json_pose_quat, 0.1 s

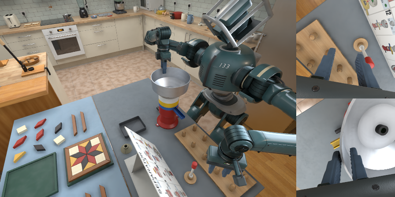R 310 -186 340, 3 9 -100, 26 96 9, 18. L 420 360 203, 1 -1 -100, 71 -71 1, 38. Base. Camera 751 469 779, -35 -69 -64, -88 47 -4
{"right": {"position": [0.310, -0.186, 0.340], "rotation": [0.008, 0.132, 0.990, 0.046], "gripper": 0.018}, "left": {"position": [0.420, 0.360, 0.203], "rotation": [0.006, 0.924, 0.383, 0.004], "gripper": 0.038}, "base": [0.000, 0.000, 0.000]}

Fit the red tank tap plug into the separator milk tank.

{"right": {"rotation": [0.008, 0.132, 0.990, 0.048]}, "left": {"position": [0.420, 0.360, 0.202]}}
